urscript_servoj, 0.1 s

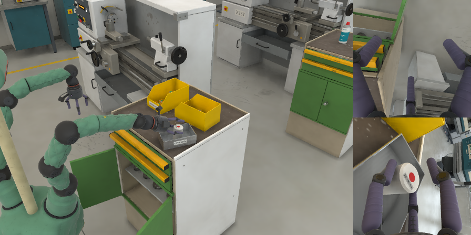R joints 41 -26 29 95 -93 17 174, 395 -676 762, 52 -75 -41, 23 -34 91, 57. L joints -37 34 -4 72 -16 91 39, 492 -56 740, 0 0 -100, 0 100 0, 102. Torso joints 14. Camera -917 -928 1707, 82 17 -55, 19 -98 -1
servoj([0.7203, -0.4584, 0.5100, 1.6634, -1.6158, 0.2924, 3.0304]) # right
rq_move(112) # right
servoj([-0.6484, 0.5900, -0.0702, 1.2501, -0.2773, 1.5881, 0.6743]) # left
rq_move(0) # left
set_torso([0.014])

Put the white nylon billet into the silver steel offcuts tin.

servoj([0.7218, -0.4694, 0.5324, 1.6524, -1.6123, 0.2908, 3.0266]) # right
rq_move(77) # right
